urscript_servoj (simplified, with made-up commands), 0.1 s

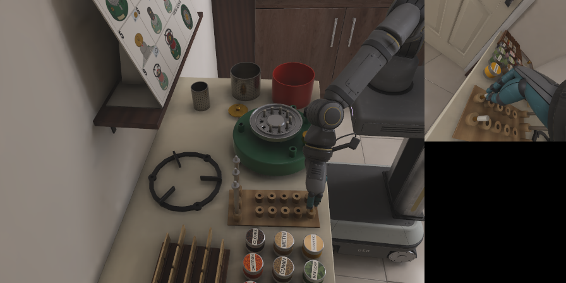R joints -73 43 -22 82 56 32 -61, 320 509 68, 0 0 -100, 17 98 0, 0, tips 12 31 105, 19 41 105, 5 46 105. Torso joints 498. Base. Camera 427 1001 775, 17 -68 -71, -98 -16 -9
servoj([-1.2777, 0.7461, -0.3906, 1.4316, 0.9740, 0.5628, -1.0636])
rq_move(255)
set_thumb([0.012, 0.031, 0.105])
set_index([0.019, 0.041, 0.105])
set_middle([0.005, 0.046, 0.105])
set_torso([0.498])
set_base([0.000, 0.000, 0.0000])

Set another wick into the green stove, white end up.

set_thumb([0.013, 0.034, 0.104])
set_index([0.020, 0.043, 0.105])
set_middle([0.005, 0.045, 0.105])
set_base([0.000, 0.000, 0.0001])
